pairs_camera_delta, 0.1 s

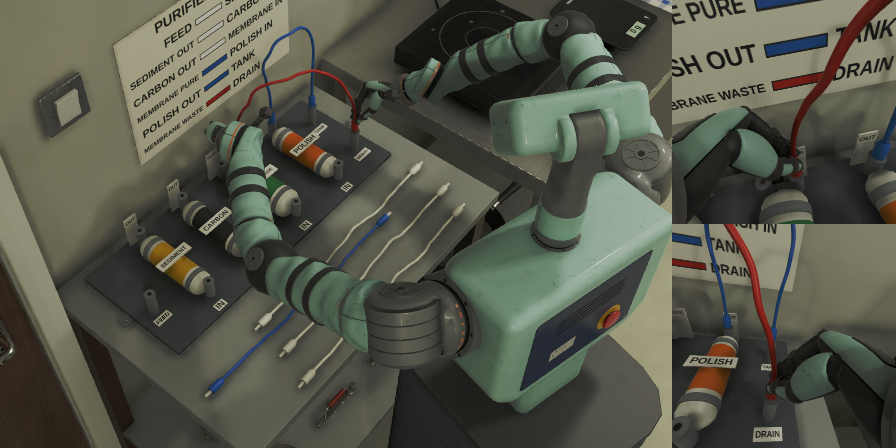R 45 -226 1841, -53 70 48, -44 -71 54, 2, tips 13 31 105, 18 44 106, 3 47 106. L -211 -175 1792, 25 10 96, 89 37 -27, 2, tips 14 -29 105, 18 -42 106, 3 -45 106. Base. Camera 1411, 2 -62 -78

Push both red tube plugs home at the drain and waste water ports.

R: position x=-2 y=+10 z=+13 rotation rx=-0.2 ry=+0.3 rz=-0.4 grip=-2 thumb thumb_x=+0 thumb_y=+11 thumb_z=-4 index index_x=+0 index_y=-7 index_z=-2 middle middle_x=+0 middle_y=-5 middle_z=-2 | L: position x=-2 y=+8 z=+15 rotation rx=-0.6 ry=+0.1 rz=-0.2 grip=-2 thumb thumb_x=+0 thumb_y=-11 thumb_z=-3 index index_x=-1 index_y=+6 index_z=-3 middle middle_x=+0 middle_y=+4 middle_z=-2 | base forward=+0 left=+0 turn_left=+0.0
